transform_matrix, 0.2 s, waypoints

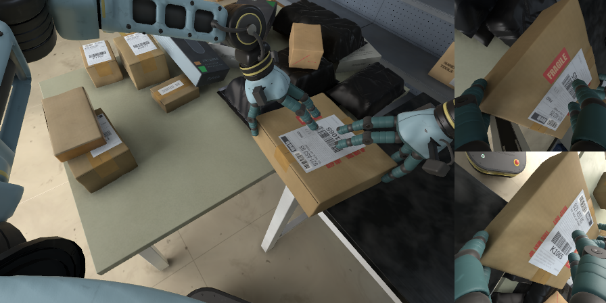R 478 -149 190, 0 50 -86, 0 86 50, 112, tips 19 -66 131, 19 66 131, -19 66 131, -19 -66 131. L 508 25 190, -1 -49 -87, 0 -87 49, 112, tips 19 66 131, 19 -68 130, -19 -65 131, -19 66 131. Camera 124 23 599, 54 19 -82, 32 -95 0
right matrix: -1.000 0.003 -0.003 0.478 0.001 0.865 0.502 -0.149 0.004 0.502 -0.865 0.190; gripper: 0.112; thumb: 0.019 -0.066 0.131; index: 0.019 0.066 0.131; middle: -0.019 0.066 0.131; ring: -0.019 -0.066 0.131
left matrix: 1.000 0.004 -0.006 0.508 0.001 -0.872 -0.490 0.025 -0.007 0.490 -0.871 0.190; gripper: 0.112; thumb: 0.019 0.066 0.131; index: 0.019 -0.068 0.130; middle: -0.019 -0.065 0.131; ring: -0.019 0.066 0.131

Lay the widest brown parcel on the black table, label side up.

right matrix: -1.000 -0.004 -0.003 0.484 -0.005 0.857 0.515 -0.211 0.001 0.515 -0.857 0.176; gripper: 0.100; thumb: 0.017 -0.050 0.136; ring: -0.019 -0.047 0.136
left matrix: 1.000 0.003 -0.002 0.512 0.001 -0.858 -0.514 -0.049 -0.003 0.514 -0.858 0.176; gripper: 0.103; index: 0.019 -0.033 0.137; middle: -0.019 -0.057 0.134
